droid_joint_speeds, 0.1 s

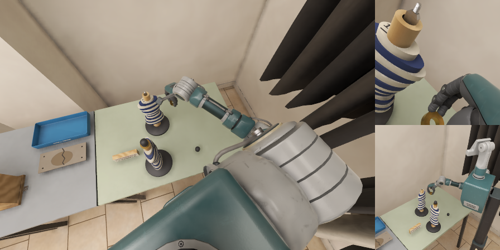R joints 7 34 -17 105 18 -66 29, 524 -235 218, 2 0 -100, 100 -7 2, 27, tips 15 22 125, 24 62 125, 6 66 125, -10 41 57, -22 42 51. Torso joints 911. Base. Head -34 63. Camera 105 -40 852, 37 -25 -89, -57 -82 0

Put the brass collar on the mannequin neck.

[0.40, 0.05, -0.04, 0.28, 0.37, -0.56, -0.15, 0.88, 0.000, 0.000, 0.000, 0.000, 0.000, 0.000, 0.000, 0.000, 0.000, 0.000, 0.000, 0.000, 0.000, 0.000, 0.000, 0.000, 0.000, 0.000, 0.00, 0.00, 0.00]
